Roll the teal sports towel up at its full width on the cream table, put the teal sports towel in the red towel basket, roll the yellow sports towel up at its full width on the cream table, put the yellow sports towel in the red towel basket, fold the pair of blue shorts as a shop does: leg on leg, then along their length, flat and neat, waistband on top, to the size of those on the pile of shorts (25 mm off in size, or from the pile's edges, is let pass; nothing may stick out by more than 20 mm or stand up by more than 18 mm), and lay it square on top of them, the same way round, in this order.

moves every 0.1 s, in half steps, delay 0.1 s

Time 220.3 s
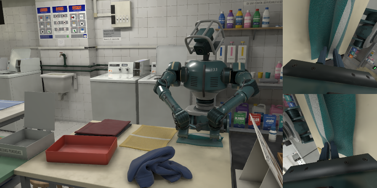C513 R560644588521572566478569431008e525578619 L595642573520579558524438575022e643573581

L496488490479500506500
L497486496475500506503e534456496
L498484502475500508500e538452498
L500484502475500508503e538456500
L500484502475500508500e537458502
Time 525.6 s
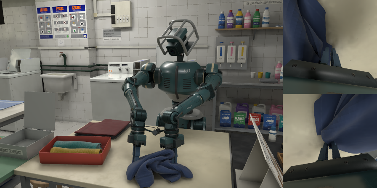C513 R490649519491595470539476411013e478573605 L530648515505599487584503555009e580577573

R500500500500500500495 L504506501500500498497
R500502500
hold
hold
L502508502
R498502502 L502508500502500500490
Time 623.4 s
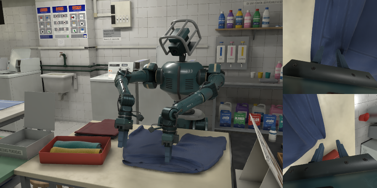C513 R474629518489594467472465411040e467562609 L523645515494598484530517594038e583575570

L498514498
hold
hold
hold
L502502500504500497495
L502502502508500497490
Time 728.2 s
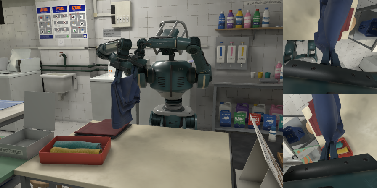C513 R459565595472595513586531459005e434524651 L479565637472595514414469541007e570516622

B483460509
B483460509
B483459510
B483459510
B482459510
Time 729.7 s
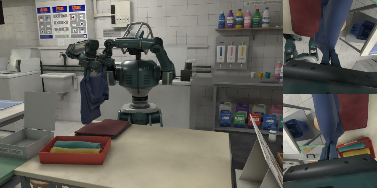C513 R411565618471595510590531468005e380524671 L426565662470595511411469532007e518516656

B488474507
B489477506
B491479505
B493482504
B494485503
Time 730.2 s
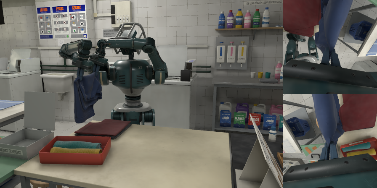C513 R400565623471595510590531470005e368524675 L415564667470595510410469530007e507516663

B495488503
B496491502
B497494501
hold
hold
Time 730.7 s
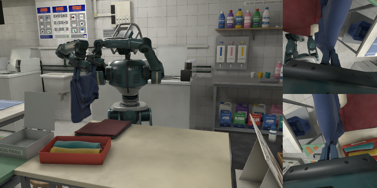C513 R395565624471595509591531470005e362524677 L409565669470595510410469529007e501516666

hold
hold
hold
hold
hold
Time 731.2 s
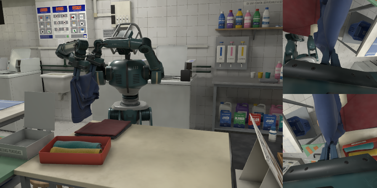C513 R395565624471595509591531470005e362524677 L409565669470595510410469529007e501516666

hold
hold
hold
hold
hold
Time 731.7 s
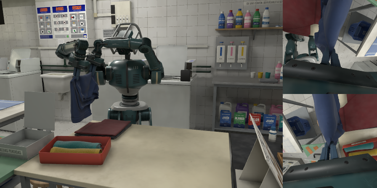C513 R395565624471595509591531470005e362524677 L409564669470595510410469529007e501516666

hold
hold
hold
hold
hold
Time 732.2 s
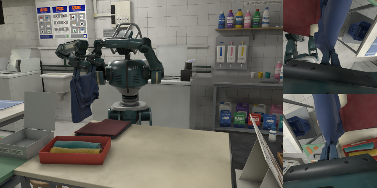C513 R395565624471595509591531470005e362524677 L409564669470595510410469529007e501516666

hold
hold
hold
hold
hold
hold
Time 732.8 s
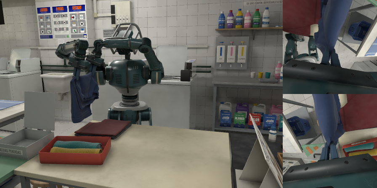C513 R395565624471595509591531470005e362524677 L409564669470595510410469529007e501516666

hold
R488506502503500506500 L486506502501500506500
R474514504504500512500 L474514502504500512500
R466518504505500515500 L466518504504500513500
R466516504505498515500 L466516502505498515500
R468516503505498515500 L466516504505498515500
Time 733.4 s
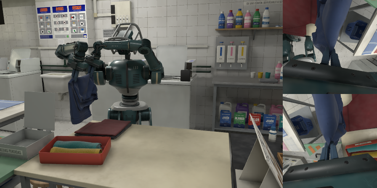C513 R391567625465593511588537471005e361525677 L405567669464593512412462529007e500518664

R468516503505500515500 L468516503505500515500
R468516503507500515500 L468516503504500513500
R468516505507500515500e500500500 L468516501504500513500
R468516505505500515500e500498502 L468516501505500515500
R470516503505500515500e500500500 L470518503505500515500
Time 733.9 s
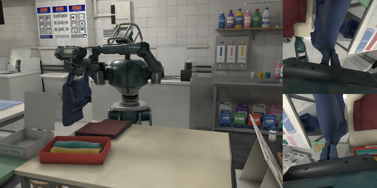C513 R382572626453587516583550474005e360527676 L396571670453587515417450526007e498523661

R480526501e497506496 L482526503
R494536501501500506500 L492536501501500504500
R500542500 L500542500e501508494
R502542500500500502500 L502544500500500502500e501508494
R500544500 L500542500e501512492
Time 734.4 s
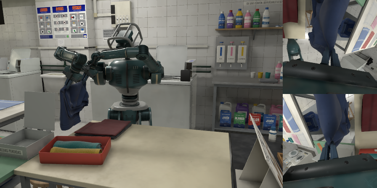C513 R378579626446582517578557475005e360528675 L392579670447583517421444526007e497527659

R502542500500500502500 L502542500502500502500e500516490
R513534496 L513534496
R525524492 L525526492
R533520490 L531520491
R533520490 L533522490
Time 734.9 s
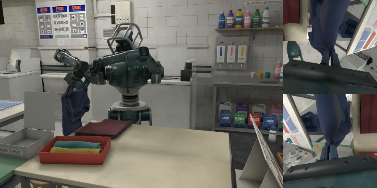C513 R381590625445582517578557475005e362531671 L395589669446582518422443525007e500530655

R531520491500500498500 L533520490
R531520489 L533520490
R533520489 L531522491500500498500
R533522489 L531522491
R531522491e525500480 L531522491
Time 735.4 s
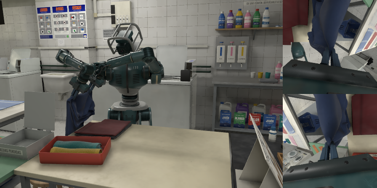C513 R390595622446582517578557475005e367533664 L403595667446583518421444525007e507531652

R531520491 L533522490
R531520491 L533522490e524496496
R531520489 L531520491e522494498
R531520489500500498500 L531520489e523500494
R531520491 L531522491500500498500e525506492
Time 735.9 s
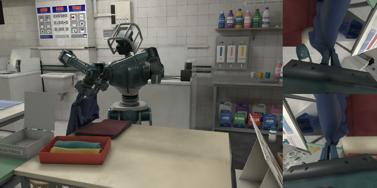C513 R397601620446582517579557475005e372533660 L411600664446583518421444525007e512531651

R533520490 L533522490e523508492
R531522491 L533522490
R531520489 L533520490
R531522489 L531520491
R533520489 L531522491500500498500
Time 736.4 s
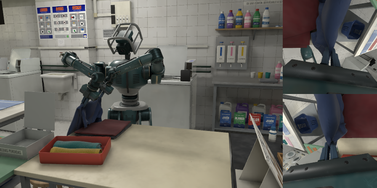C513 R405606618447583517579556475005e379536655 L419606662447583517421444525007e519533649

R531520491 L531522491
R531520491498500498500 L531522491
R531522489 L531522491
R531522489 L533522490
R531522489e534510484 L533522490
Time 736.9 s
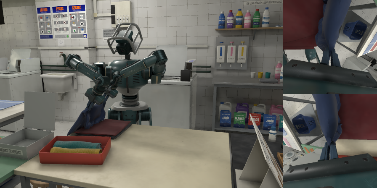C513 R414613615448584516580555474005e387540649 L428612659448584517420445525007e526536647

R533520490 L533522490498498498500
R531518491 L529520491
R519512495 L517512495
hold
hold
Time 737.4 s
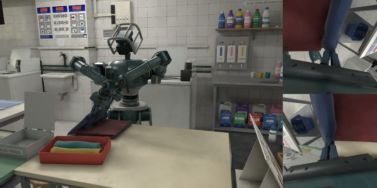C513 R420617613448584517580555474005e393543646 L434617657448584516420446525007e530537647

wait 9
L502500500
hold
hold
hold
hold
hold
hold
R512506496 L512506496
R521514492500500498500 L521514492e514504500
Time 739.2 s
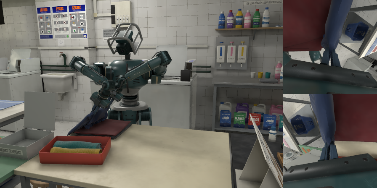C513 R420617613448584516580555474005e393543646 L435617657448584516420446525007e530537647

R529518491 L529518491500500498500e518506499
R529518491 L529518493e518506499
R527518491500500498500 L529518493e520508499
R527518491 L529518491500500498500e520510499
R527518491 L527518491e520510499
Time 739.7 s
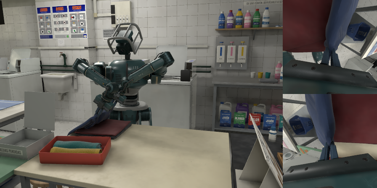C513 R427621611449584517580554474005e398546644 L441621655449585516419447525007e535538647

R529518491500500498500 L527520491e518510499
R529518489 L529520493500500498500e520510501
R527518491498498498500 L529518491e520510501
R527518491 L527516491e518510501
R527516491498500498500 L527516491500500498500e520508501
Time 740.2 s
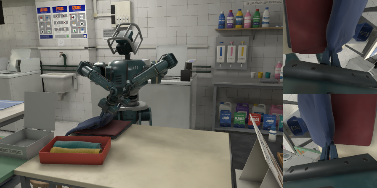C513 R434626609450585516581553474005e405551642 L448626653450585516419448526007e541541647

R529518491 L529518493e518512501
R527518491500500498500 L529520491e521508503
R527518491 L529520491500500498500
R527518489500500498500 L527518491
R527518489 L527518493
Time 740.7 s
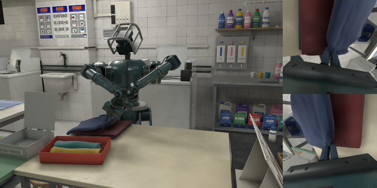C513 R441631607451586516582551474005e412555641 L455631651451586516418449526007e546544647

R527518491500500498500 L529518493500500498500
R527518491 L529518491
R525516492500500498500 L527516491500500498500
R517510495 L517512495
hold
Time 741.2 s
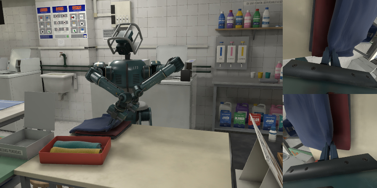C513 R448636604452586516582550474005e419561640 L462635649452586516418450526007e551547648

L500500500
hold
hold
hold
R504506497 L506504499
R510510496 L510508496
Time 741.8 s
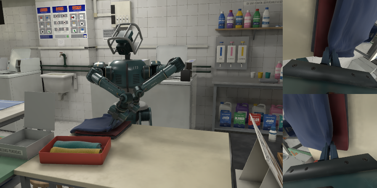C513 R449636604452587516582550474006e420561640 L463636648452586515418450526007e552547648

R513514496 L513512496
R513512496498498498500 L513512496
R512512496 L513512496
R512512496 L512512496500500498500
R513514496 L513514496
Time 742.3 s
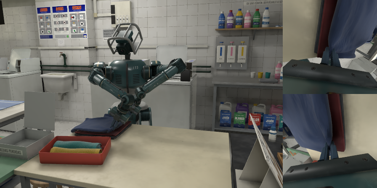C513 R451639603452587515583550474006e423565641 L466638647452586515418449526008e555550648

R515516495 L515516495
R515516493 L515516495
R513518494 L515518495
R512516496
hold
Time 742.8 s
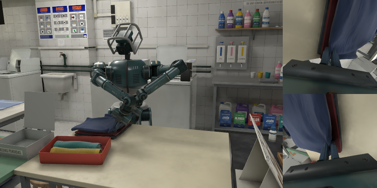C513 R454641603452586515582551474008e427567641 L468640647451586515418449526010e557552649

hold
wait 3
R508508497 L510510498
R510506496 L512506498501500492500
R510502496499500492500 L512504498
R508500497e498488498 L510504498501500492500
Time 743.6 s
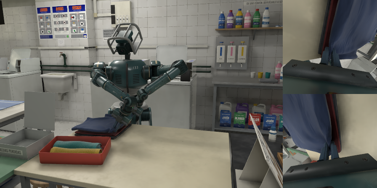C513 R454640602451586515582551474008e428568641 L468640647451586515418449526009e557552649

R510502496 L510504498e492488499
R512504496 L512504498
R513504496 L513506496
R513506496 L514506498
R513504496 L514504498
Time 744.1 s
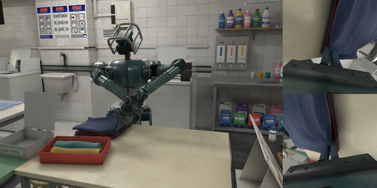C513 R456640602453587515583549473007e429566642 L470640646454587516417451526009e557550649

R513506496 L514504498
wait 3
L502504500
hold
R504502497 L504502499
R504502497499500496506 L504502499498502498505
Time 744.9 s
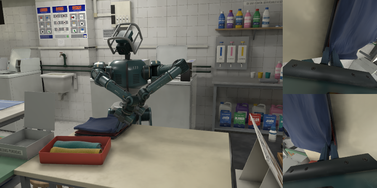C513 R458640601453587515583549473007e432567642 L472640646454587515417451526008e559550650

R506500497 L504500499
R502498498499500496508 L502498498499500496507
R502496498 L500494498499500496500
R502496498499500496506 L500494498498500498505
R506498499499500496500 L502498500497500496500
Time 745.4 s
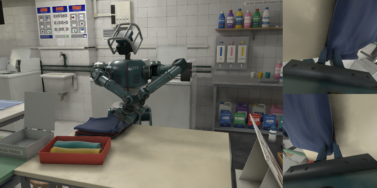C513 R459640601455588515584547473020e431567642 L473639645456588515416453527020e559549650

R506498497497500494505 L506500499497500494506e498496500
R506500497497500494500 L508500499499500494500e500502500
R506500497499500494505 L508500497499500494505e506502501
R508500499499500494500 L508500497499500494500
R508500499497500494500 L506500497497500494500
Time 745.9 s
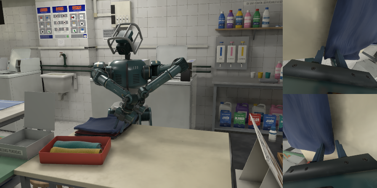C513 R460639600459590513586543473036e429566642 L474639645459590513414457528036e559548650

R510498496497500494500 L510498496497500494500e500496502
R512500496499500494503 L512498498499500494500e507502503
R513500496499500492500 L514498498499500494500e507500503
R513500496497498492500 L513500496499500492504e502496502
R513498494497500494500 L513500496497500492500e502498502
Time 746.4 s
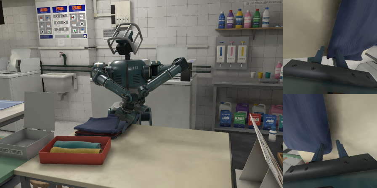C513 R463639600465593512588537472039e429565641 L477639644464593512412462528036e559548651

R513498496499500494500 L512500496e507502503
R510500498499500496500 L508500497500500498500e504502501
L504500499500500498500e500502500
hold
hold
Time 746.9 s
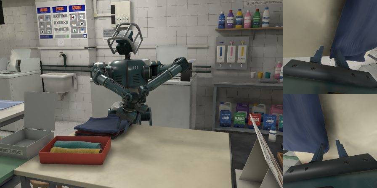C513 R465639599468594510590533472039e429565642 L479638643468594510410466529040e560548651

R504482499 L504482497
R508464497500500498500 L508464497500500498500
R510452496497500496500 L510454496499500496500
R506454499497500496505 L508454499499500496503
R497452496499500496500 L505452503
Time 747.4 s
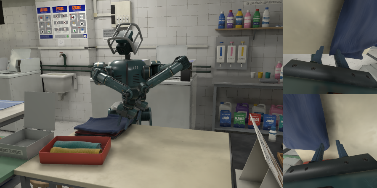C513 R467633598469595510590532472039e428562642 L481632643469595510410468529040e562545653

R487450496499502494508 L504450510500500498504e511470518
R479450495 L502450512e509470519
R477450496499500496511 L500450510500500500503e509472519
R479450495499500496500 L500450512
R481448495497500494504 L500448512500500500503
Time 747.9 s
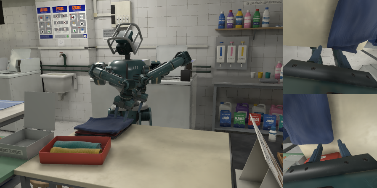C513 R463620597473596509591528471050e422554642 L482620645471595509409469529050e565538658

R479448495497500494500 L502448512
R479448495499500496503 L502450512500500500504
R479450495499500496500e479470508 L502450512
R479450495499500494503e479468508 L500448512500500500503
R479448493 L500448512
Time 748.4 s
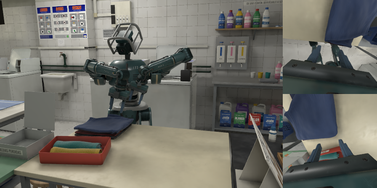C513 R458607596477597507592524470057e415546643 L482606648471595509409469529057e568533663

R481452495499500496500 L500452512
R488470498 L501470508
hold
R500500500
hold
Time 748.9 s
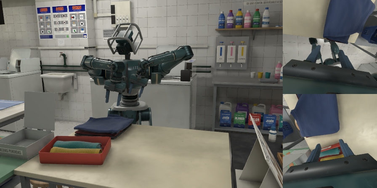C513 R454597595480598506593521470060e411541644 L482597650471595509409469529060e569530666

hold
hold
R502518502499500496503 L495518495500500498500e487494492
R505536503499500494504 L490538491499500494500
R503548504497500494500 L488546490498500490500
R505548503497500494500 L488546490496500490500
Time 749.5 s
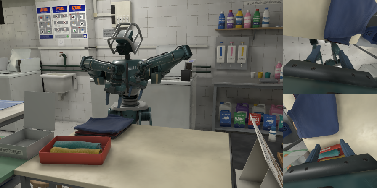C513 R455603595483598506594518470064e408544644 L481603649474596509408473529060e565529663

R505546505497500494500 L488544492496500490500
R505544505499500494503e488514498 L488546492496500490500
R503544506499500494500 L488544490496500490500
R503544504497500494500 L488544490496500490500e458500479
R505544503497500494500 L488544492497500492500e456500479
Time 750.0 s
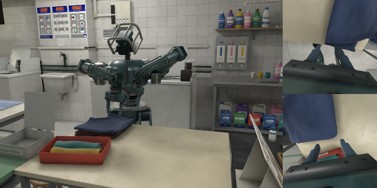C513 R456614597487599504594513470067e405547643 L478613647482598506407481530060e557530658

R505546505499500494504 L488546492497500492500
R505546505499500494500 L488546490496498490500
R503544504497500494500 L488544490498500490500
R503544506497500494500 L488544490498500490500
R505542505497500494500 L490542491497500492500
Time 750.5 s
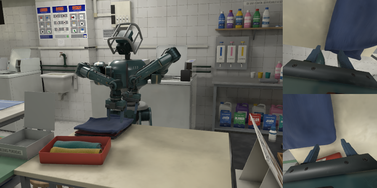C513 R457625598493600502595508470071e402553642 L475625644490599504405489530060e546532652

R505528503 L493526495
hold
hold
hold
R498516500 L500514500500500498500
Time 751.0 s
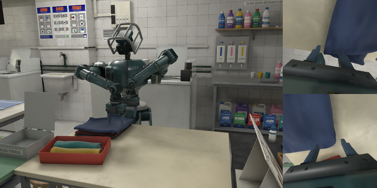C513 R458630599495600501595505470071e401556641 L474630643493600502405492530060e541534650

R498530500e508508497 L500530500
R498540498502500502500 L500538500e480514491
R500534498 L500534500
R500526500 L502524500500500498500
R500514500 L500516500
